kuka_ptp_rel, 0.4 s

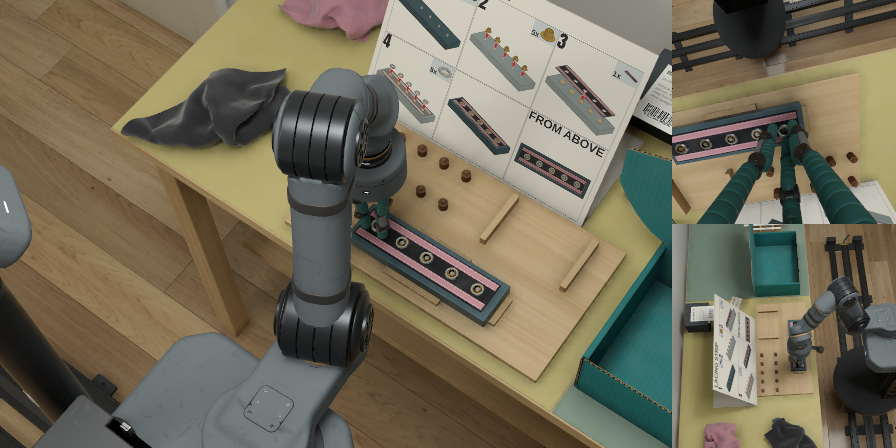R joints -4 -20 11 133 -11 41 -16, 451 113 909, 1 0 -100, -50 86 -1, 19. Torso joints 722. Camera -179 -441 2362, 35 36 -86, 60 -79 -8

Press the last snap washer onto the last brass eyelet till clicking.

PTP_REL {A1 -0.03, A2 0.05, A3 1.13, A4 0.68, A5 0.55, A6 -2.12, A7 0.58}
GRIP(10.3)
